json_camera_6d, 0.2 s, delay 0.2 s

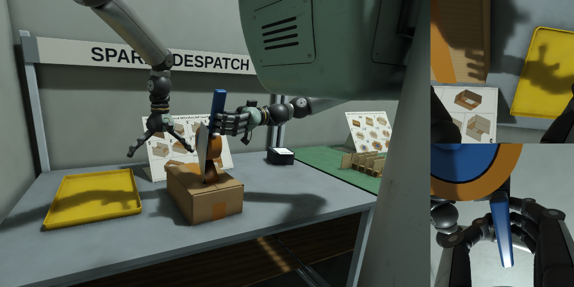R 5 -69 696, -89 12 -44, 44 49 -75, 16, tips 0 -18 144, 23 15 146, 0 16 146, -23 17 147. L -186 39 807, -3 97 26, -89 9 -45, 126, tips 0 102 125, 23 -103 129, 0 -102 129, -23 -102 129. Base. Camera 1247, 3 -97 -25
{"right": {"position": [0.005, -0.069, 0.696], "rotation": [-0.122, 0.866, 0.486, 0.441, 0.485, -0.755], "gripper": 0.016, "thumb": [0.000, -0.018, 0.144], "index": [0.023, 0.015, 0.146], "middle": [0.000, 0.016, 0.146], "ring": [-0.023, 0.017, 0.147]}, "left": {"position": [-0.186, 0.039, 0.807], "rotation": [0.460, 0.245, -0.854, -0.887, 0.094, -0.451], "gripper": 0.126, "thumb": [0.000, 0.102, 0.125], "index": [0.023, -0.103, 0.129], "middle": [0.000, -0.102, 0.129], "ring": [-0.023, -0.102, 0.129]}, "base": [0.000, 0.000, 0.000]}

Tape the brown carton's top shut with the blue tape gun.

{"right": {"position": [0.027, -0.052, 0.655], "rotation": [-0.156, 0.810, 0.566, 0.425, 0.572, -0.702], "gripper": 0.001, "thumb": [0.000, 0.010, 0.131], "index": [0.023, -0.001, 0.139], "middle": [0.000, 0.000, 0.140], "ring": [-0.023, 0.001, 0.140]}, "left": {"position": [-0.130, 0.045, 0.845], "rotation": [0.460, 0.247, -0.853, -0.887, 0.095, -0.451], "gripper": 0.126, "thumb": [0.000, 0.102, 0.124], "index": [0.023, -0.103, 0.129], "middle": [0.000, -0.102, 0.129], "ring": [-0.023, -0.102, 0.128]}, "base": [0.000, 0.000, 0.000]}
